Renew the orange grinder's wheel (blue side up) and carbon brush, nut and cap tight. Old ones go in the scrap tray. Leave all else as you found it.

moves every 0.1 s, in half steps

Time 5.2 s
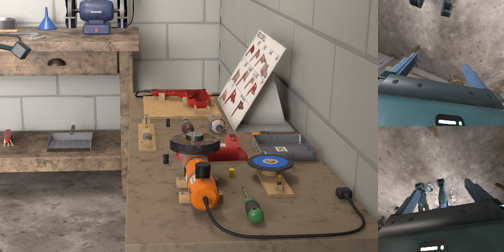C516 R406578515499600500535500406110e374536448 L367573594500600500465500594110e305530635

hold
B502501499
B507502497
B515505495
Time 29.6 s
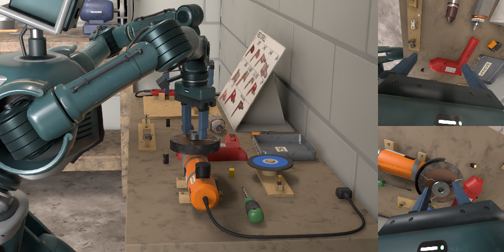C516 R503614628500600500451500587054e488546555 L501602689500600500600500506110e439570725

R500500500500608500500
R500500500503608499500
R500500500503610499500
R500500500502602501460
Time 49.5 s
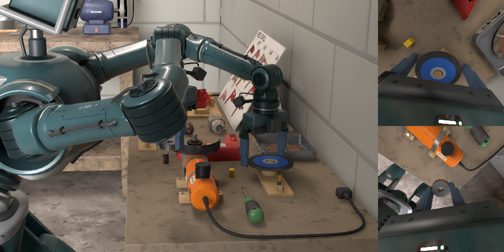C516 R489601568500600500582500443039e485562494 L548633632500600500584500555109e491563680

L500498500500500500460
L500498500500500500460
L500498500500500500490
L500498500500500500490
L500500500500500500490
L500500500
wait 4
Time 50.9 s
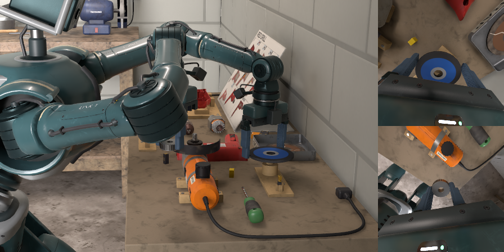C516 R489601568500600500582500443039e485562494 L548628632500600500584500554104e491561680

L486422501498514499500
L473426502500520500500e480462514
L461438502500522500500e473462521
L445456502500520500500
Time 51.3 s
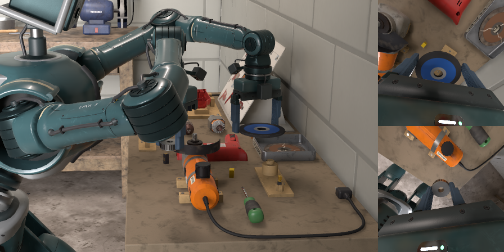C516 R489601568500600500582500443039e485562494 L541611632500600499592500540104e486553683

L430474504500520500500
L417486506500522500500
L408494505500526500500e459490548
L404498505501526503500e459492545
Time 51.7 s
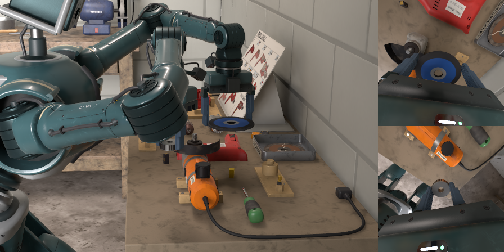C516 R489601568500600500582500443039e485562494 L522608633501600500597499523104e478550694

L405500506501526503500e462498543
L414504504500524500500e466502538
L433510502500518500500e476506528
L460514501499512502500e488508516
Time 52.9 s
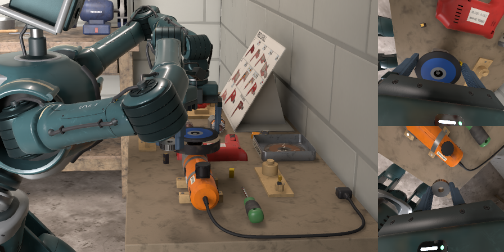C516 R489601568500600500582500443039e485562494 L504616634500600500600500506104e472553702

L500526500
L500518500
L500508500
L502506501
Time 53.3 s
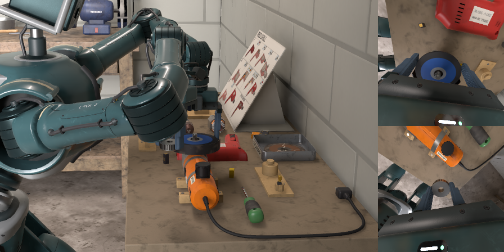C516 R489601568500600500582500443039e485562494 L504619635500600500600500506104e473555703

hold
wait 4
L502502501500500500510
hold
hold
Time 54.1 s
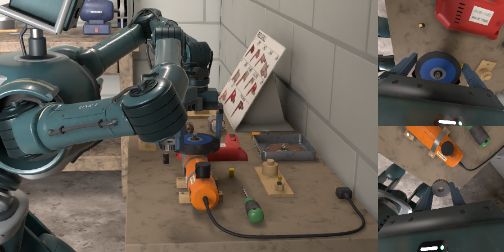C516 R489601568500600500582500443039e485562494 L504619635499600500600501505110e473555703

hold
L499492502
L499480506
R501500510 L499464509e485484505
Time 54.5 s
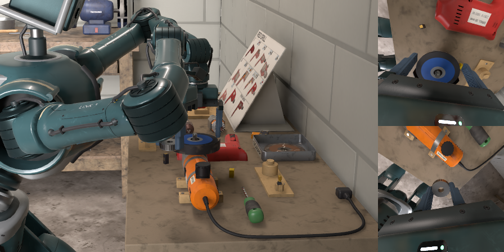C516 R489601568500600500582500443039e485562494 L504616636499600500600501506110e472555703

R506500529 L498448511e481478505
R513498552 L498446522
R519498577 L496454545
R520500594 L496466568
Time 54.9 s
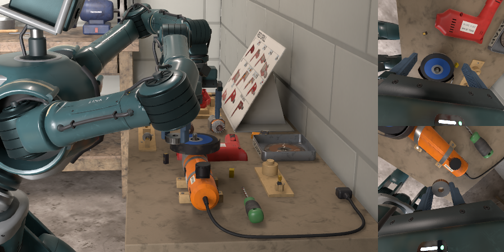C516 R492601581500600500582500443039e490560505 L504606643500600500600500506110e466552706

R522500600e527484594 L493480585
R523500601e519482596 L492490594
R523498601 L493494596
R523500601 L493494596
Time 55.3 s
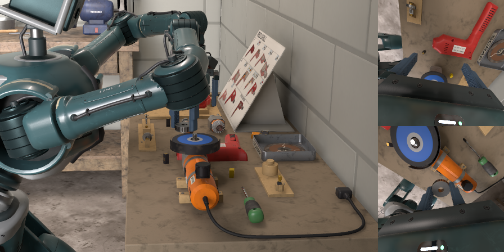C516 R497601603500600499582500443039e496557526 L503603664500600500600500506110e454559717

R523504601 L493492596500500500500e442538535
R523508598 L493492592e446532528
R522514591 L495494586e454530521
R518522571 L495496570e468524514
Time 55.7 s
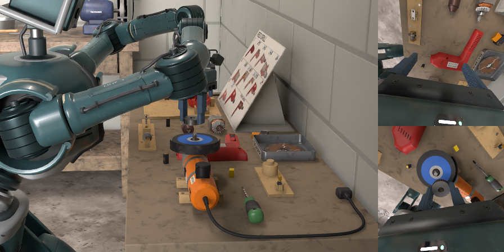C516 R502604624500600499582500443039e495558548 L502602683500600500600500506110e442567724

R511528547 L496498549e479516508
R507522523 L498498527
R505510508 L501498510
R502502501
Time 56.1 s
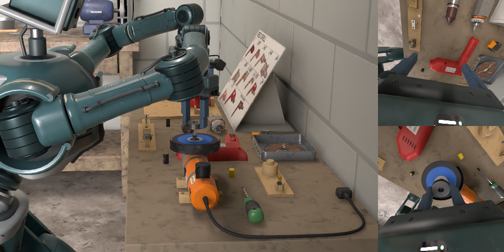C516 R503608629500600500582500443039e495561554 L501601689500600500600500506110e439569725

hold
hold
R499510497
R499520497
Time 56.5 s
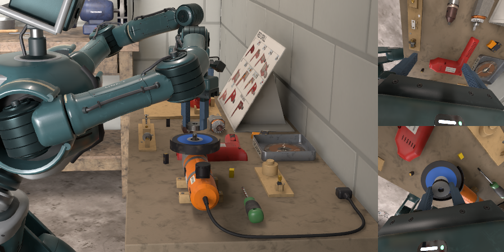C516 R503609628500600500582500443039e495561554 L501601689500600501600500506110e439569725

R499522497
R500520500
R500518500
R500514500
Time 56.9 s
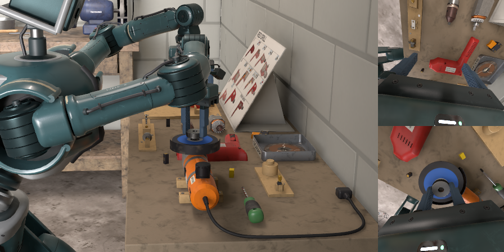C516 R503614628500600500582500443039e496563553 L501601689500600501600500506110e439569725

R500508500
hold
hold
R500504500500544500500
R500504500500588500500
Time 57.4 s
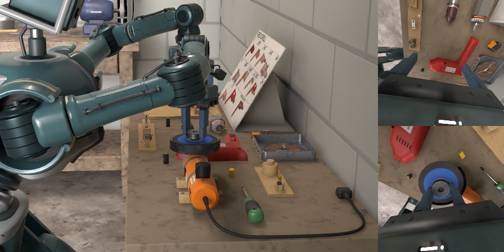C516 R503614628500600500574500433039e496563553 L501601689500600501600500506110e439569725

R500504500502604501500
R500504500502606501500
R501504498502606501500
R501504498500604500500e494480499
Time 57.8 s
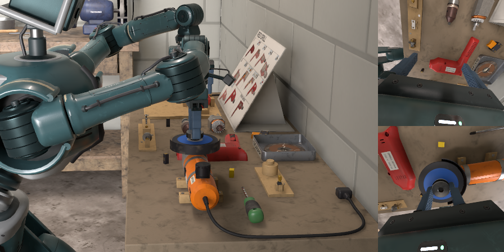C516 R503614628500600500505500400039e495561553 L501601689500600501600500506110e439569725

R501504498500606500500
R498504499500608500500
R498504499500604500500
R498504499503604499500
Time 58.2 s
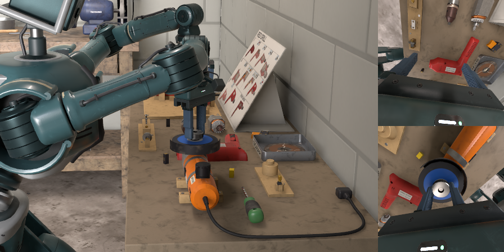C516 R503614628500600499432499427038e494557554 L501601689500600501600500506110e439569725

R499504497503604499500
R499504497503604499500e490476501 L500500500
R499502497503604499500
R498502499501604498500
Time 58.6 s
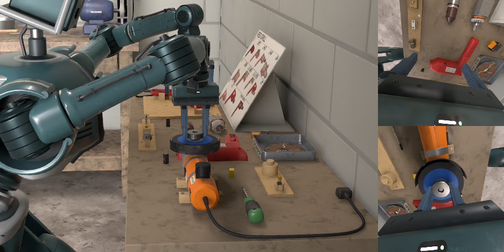C516 R503614628499600500400499497038e492552554 L501601689500600501600500506110e439569725

R499502497501604498500
R499502497501604498500
R499502497501604498500
R499502497501604498500
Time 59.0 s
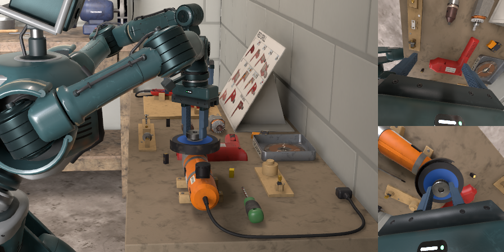C516 R503614628500600500427500568038e489548555 L501601689500600501600500506110e439569725

R499502497500606500500e481470507
R499502497500604500500
R499502497500604500500
R499502497501604498500
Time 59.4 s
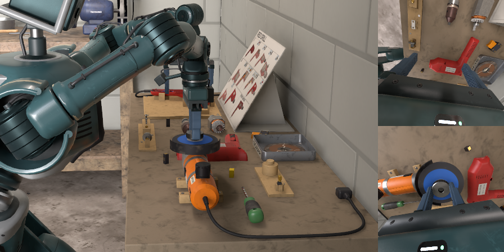C516 R503614628500600500498500600038e486542557 L501601689500600501600500506110e439569725

R499502497503604499500
R499502497503604499500
R499502497503604499500
R499502497503606499500
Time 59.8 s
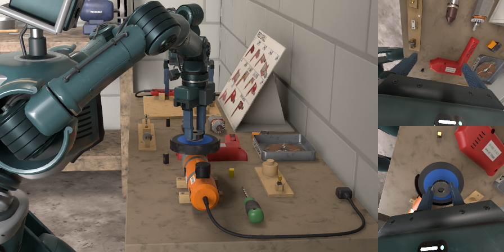C516 R503615628500600500569500572038e481537560 L501601689500600501600500506110e439569725

R499500497503604499500e468472518
R499500497503598499500
R499500497501560498500
R499500497501522498500
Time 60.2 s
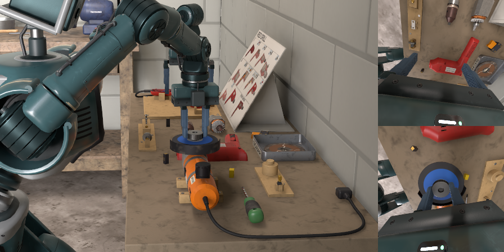C516 R503615628500600500599501516038e476533563 L501601689500600501600500506110e439569725

hold
hold
R499502497500498500516
R499502497500488500500
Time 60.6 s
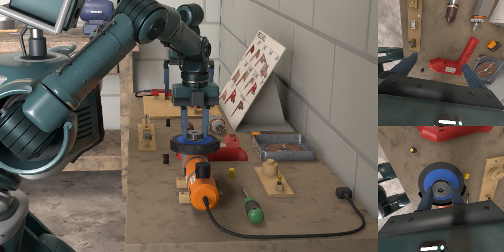C516 R503615628499600500599501514041e476533563 L501601689500600501600500506110e439569725

R500500500501450498500
R499498502499412497500
R500500500498394499500
R500500500497390501500
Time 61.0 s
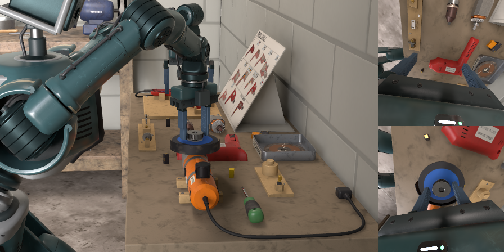C516 R503615628500600500576500565054e480536560 L501601689500600501600500506110e439569725

R503500499500390500500
R500500500500392500500
R500500500498392499500
R502500501498392499500
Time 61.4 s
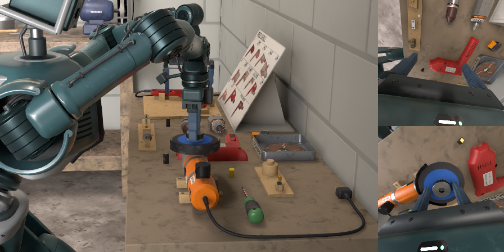C516 R503615628500600500504500600054e485542557 L501601689500600501600500506110e439569725

R500500500497390501500
R500500500497392501500
R500502500500392500500
R500502500500392500500e511518493
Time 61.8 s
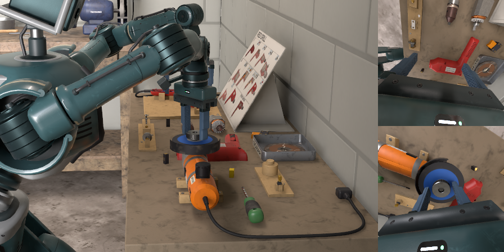C516 R503614628500600500436500577054e490548555 L501601689500600501600500506110e439569725

R500500500498392499500
R499498502498390499500
R500500500499390502500
R500500500499392502500
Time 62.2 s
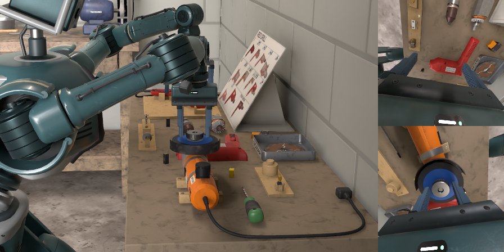C516 R503614628500600500400500494054e492553554 L501601689500600501600500506110e439569725

R500500500498392499500
R500500500498390499500
R500500500497392501500
R500500500499392502500
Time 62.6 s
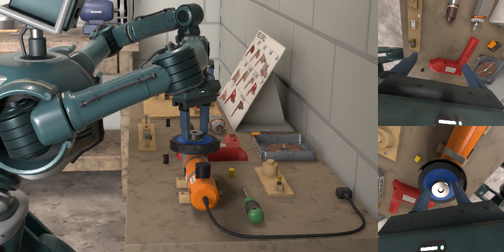C516 R503614628500600500429500429054e494558553 L501601689500600501600500506110e439569725

R498502499500392500500
R500500500500398500460
R500500500498434499460
R500500500498482499460
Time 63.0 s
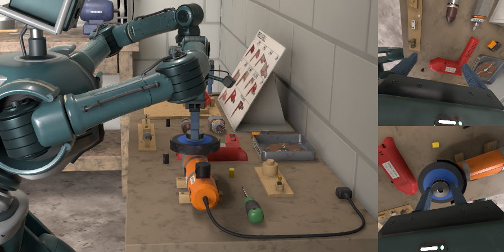C516 R503614628500600500501500400041e495561553 L501601689500600501600500506110e439569725

R498500499500540500460e496486500
R498500499502588501500
R498500499502608501500
R498500499502614501500
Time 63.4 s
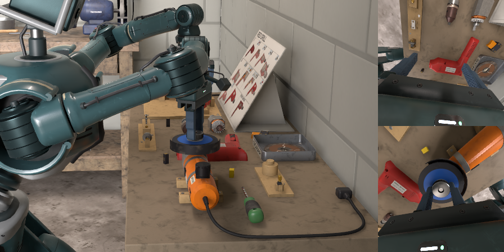C516 R503614628500600500451500413039e494558553 L501601689500600501600500506110e439569725

R498500499500612500500
R498500499500612500500
R498500499502612501500e489474503
R498500499503610499500
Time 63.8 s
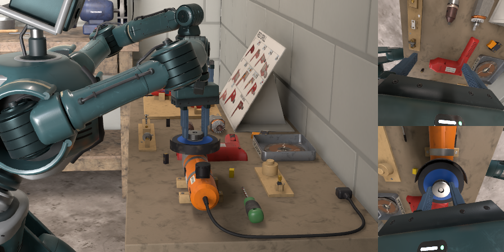C516 R503614628500600500402500478039e492554554 L501601689500600501600500506110e439569725

R498500499501612498500
R500500500500612500500
R500500500500610500500
R500500500500610500500
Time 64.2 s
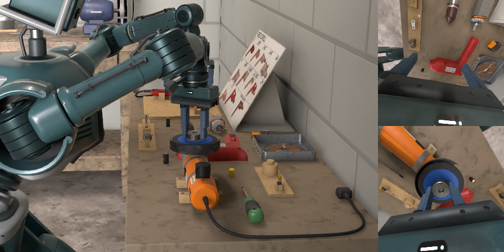C516 R503615628500600500419500559039e490549555 L501601689500600501600500506110e439569725

R500500500502610501500e484472507
R501500498503612499500
R501500498501610498500
R501500498500608500500
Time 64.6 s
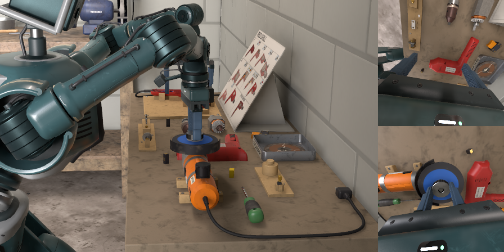C516 R503615628500600500489500599038e486543556 L501601689500600501600500506110e439569725

R501498498502608501500
R501498498502610501500
R501498498503610499500
R499498497503612499500e470470515
